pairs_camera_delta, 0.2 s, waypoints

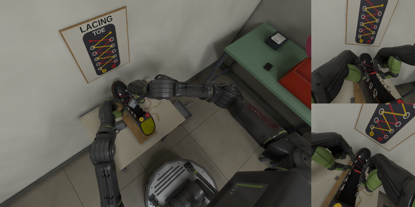R -94 -14 676, -21 52 83, -62 -72 30, 0, tips 17 38 106, 19 51 108, 7 44 67, -10 41 60, -22 40 55. L -140 5 649, 43 -28 86, 66 74 -9, 6, tips 15 -32 125, 15 -62 126, 6 -44 74, -10 -40 66, -21 -39 60. Base. Camera 800, 11 -42 -90

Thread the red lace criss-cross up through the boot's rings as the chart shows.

R: position x=+1 y=+1 z=+0 rotation rx=-1.4 ry=-1.3 rz=+0.4 thumb thumb_x=+1 thumb_y=+3 thumb_z=-1 index index_x=+0 index_y=-3 index_z=-3 middle middle_x=+0 middle_y=+0 middle_z=+0 ring ring_x=-1 ring_y=+0 ring_z=-1 little little_x=+0 little_y=+0 little_z=+0 | L: position x=+4 y=-1 z=-1 rotation rx=-9.3 ry=+2.6 rz=+0.1 grip=-1 thumb thumb_x=+0 thumb_y=+0 thumb_z=+0 index index_x=+0 index_y=-1 index_z=+0 middle middle_x=+0 middle_y=+0 middle_z=+0 ring ring_x=+0 ring_y=+0 ring_z=-1 little little_x=+0 little_y=+0 little_z=+0 | base forward=+0 left=+0 turn_left=+0.0
